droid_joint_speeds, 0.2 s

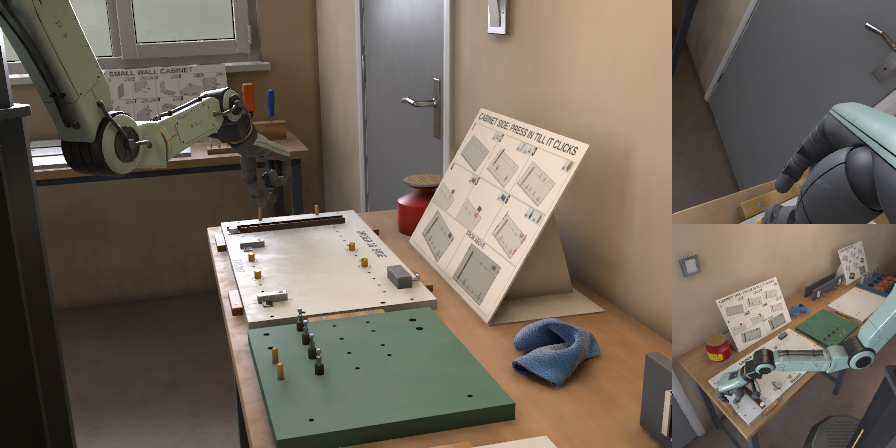R joints -99 19 79 -9 -57 15, -13 641 43, 0 8 -100, 6 100 8, 3, tips 19 41 147, 21 75 150, 8 52 89, -13 49 79. Torso joints 733. Base. Camera 1021 -616 457, -54 79 -28, 83 55 -4

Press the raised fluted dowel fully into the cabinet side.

[0.00, 0.01, -0.01, 0.00, 0.00, 0.00, 0.88, 0.000, -0.006, 0.000, 0.000, 0.000, 0.000, 0.000, 0.000, 0.000, 0.000, 0.000, 0.000, 0.000, 0.000, 0.000, 0.00]
